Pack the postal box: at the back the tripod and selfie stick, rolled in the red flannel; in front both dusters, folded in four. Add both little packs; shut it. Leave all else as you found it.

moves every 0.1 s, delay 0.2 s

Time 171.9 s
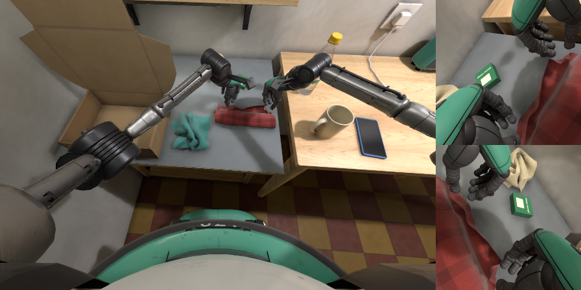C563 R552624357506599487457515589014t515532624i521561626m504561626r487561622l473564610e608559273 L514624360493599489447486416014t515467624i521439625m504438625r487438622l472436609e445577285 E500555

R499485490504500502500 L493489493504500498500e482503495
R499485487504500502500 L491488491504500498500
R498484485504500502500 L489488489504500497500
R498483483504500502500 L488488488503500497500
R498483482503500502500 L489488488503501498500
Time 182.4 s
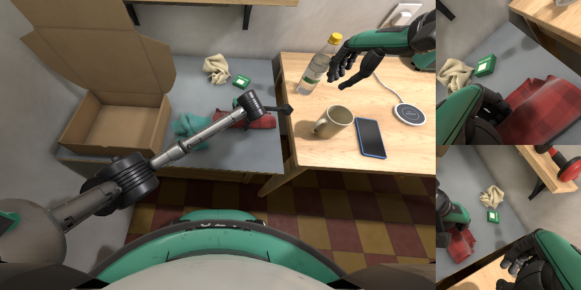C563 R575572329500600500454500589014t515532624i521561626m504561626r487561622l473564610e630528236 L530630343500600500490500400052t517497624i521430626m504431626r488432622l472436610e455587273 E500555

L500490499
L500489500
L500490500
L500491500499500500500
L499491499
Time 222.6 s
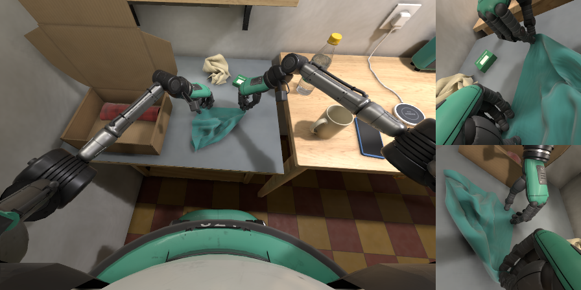C563 R529625354500600500404500526000t516542622i520555626m505540622r487547621l472549609e595567279 L488633357498600503423501436019t515470625i521429625m504442626r488445622l472444609e422583273 E500555

Lt500492499r500505500l500504500
L500505500t500492499
L500505500
Lt500491499
Lt500490499
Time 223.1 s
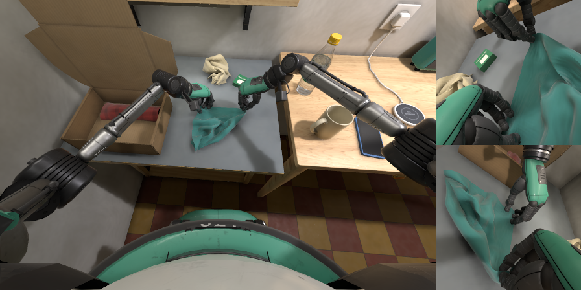C563 R529625354500600500404500526000t516542622i520555626m505540622r487547621l472549609e595567279 L488633357498600502423500436016t515466625i521427625m504442625r488453622l472451609e422583273 E500555

L500505500t500490499
Lt500489498
Lt501484494i500505499m500503499r500487500l500490500
L501504501t502472489i500512498m500506498l500487500
L501504501t504462482i499517496m500509497
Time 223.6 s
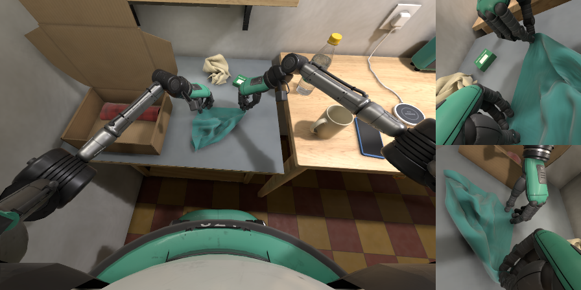C563 R529625354500600500404500526000t516542622i520555626m505540622r487547621l472549609e595567279 L488632357497600502423499436014t515464627i521427625m504442625r488453622l472451609e422583273 E500555

Lt503475486
L499504499t501486491m501506497l500499500
Lt501487493i500511497r500501500l500501500
L499505499
hold
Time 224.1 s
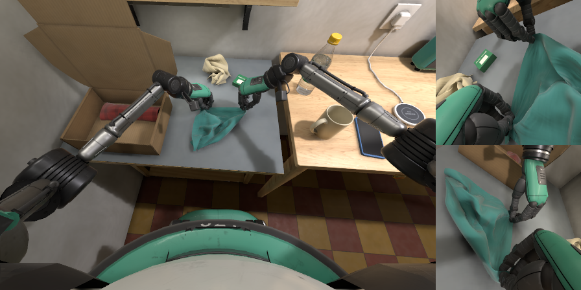C563 R529625354500600500404500526000t516542622i520555626m505540622r487547621l472549609e595567279 L488633357498600503423500436000t517440618i520434624m504450622r488440622l472438609e422583273 E500555

hold
Lm500502500
L499506499
hold
L499505499t502488493m500502499
Lr500501500
Ll500501500
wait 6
L500500499500500501500
L500500498
L500499498i499513496
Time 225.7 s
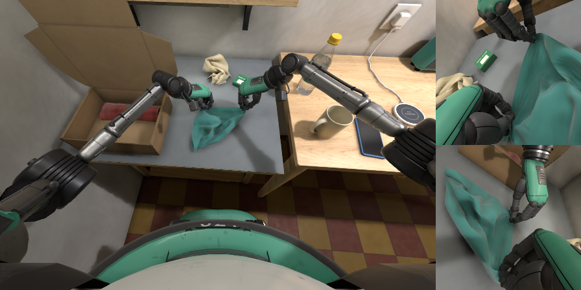C563 R529625354500600500404500526000t516542622i520555626m505540622r487547621l472549609e595567279 L488633357499600503423501436000t516438618i521433624m504450622r488442622l473440609e422583273 E500555

L500497498
L501495498
L501493499
L500493499500499500500
L500494499
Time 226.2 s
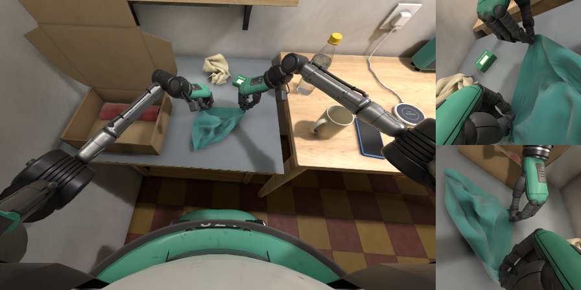C563 R529625354500600500404500526000t516542622i520555626m505540622r487547621l472549609e595567279 L488632356498600503423500436000t516438618i521433625m504450622r488442622l473440609e421583272 E500555

L500495499
L501495499t499515507i500503501m500500503r500505500l500505500
hold
L500499500i500504500m500501502r500505500l500506500
Lt498515503i500510500m500496501r500501500l500501500
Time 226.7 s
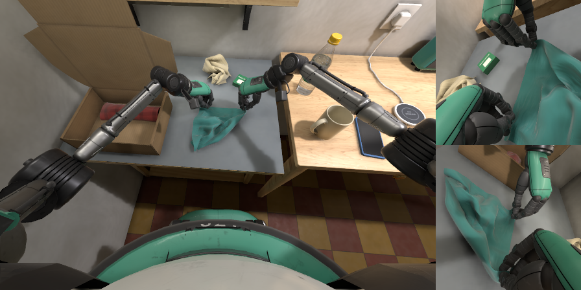C563 R529625354500600500404500526000t516542622i520555626m505540622r487547621l472549609e595567279 L488629355498600503424500436000t516439619i521433625m504450623r488443622l472441609e421582272 E500555

L500498499t498515501i500506500m500494500r500494500l500494500
L501496499500499500500t498518501i500499500m500487502r500489500l499488500
L501496499499498499500t499515500i499489500m500483502r500485500l500484500
L502495498499498499500t500519500i500485500m500483500r500484500l500485500
L502495498499498499500m500486499r500488500l500488500
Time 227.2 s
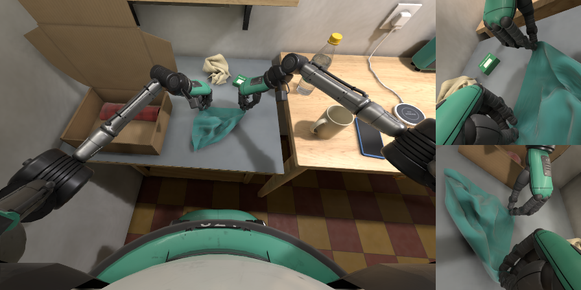C563 R529625354500600500404500526000t516542622i520555626m505540622r487547621l472549609e595567279 L488628355498600503424500435003t515461625i521441626m504445625r488442622l472440609e420582272 E500555

L501495498l500493500
L501496499499498500500
L501496499r500499500
L502495499500498499500
L501495498500498499500
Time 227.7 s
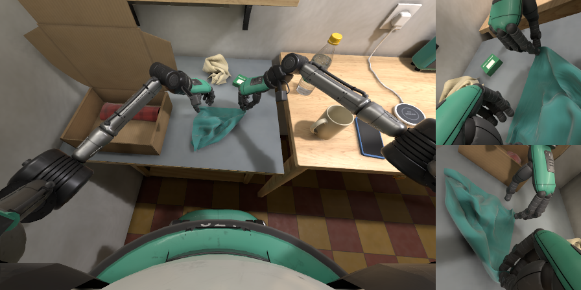C563 R529625354500600500404500526000t516542622i520555626m505540622r487547621l472549609e595567279 L489625355499600501426500432039t515480625i521426626m504426625r487426622l472423610e420582272 E500555

L501495498499498500500
L500495499499498500500
L501496499
hold
hold
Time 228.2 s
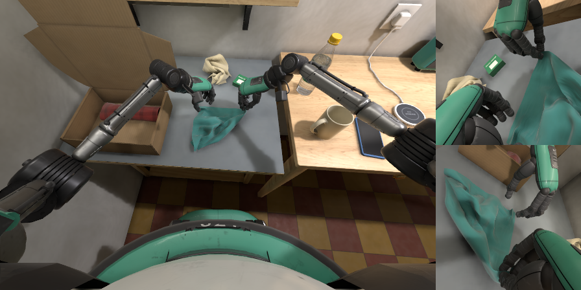C563 R529625354500600500404500526000t516542622i520555626m505540622r487547621l472549609e595567279 L490623354500600500429500430040t515480625i521426626m504426625r487425622l472423610e420582272 E500555

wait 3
L500500500
hold
hold
L499503502500494500500t500498500i500502500m500501500r500501500
L498506504500487499500t500494500i500506500m500505500r500505500l500504500
L498507505501484499500
L497506505501484500500t500495500i500506500m500505500r500505500
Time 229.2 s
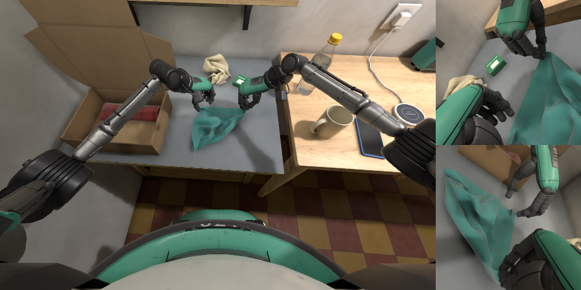C563 R529625354500600500404500526000t516542622i520555626m505540622r487547621l472549609e595567279 L490623354500600500431500427039t515480625i521426626m504426625r487425622l472423610e421583272 E500555

L497506505500484500500t500499500i500502500m499500500r500504500l500505500
L497506505500484500500t500492498i499505498m500502499
L497507505501485500500t500498500i500501500m500502500l500501500
L498506504501486500500t500495499i500503499m500502500l500501500
L499503502500491500500t501491498i500505499m500502500
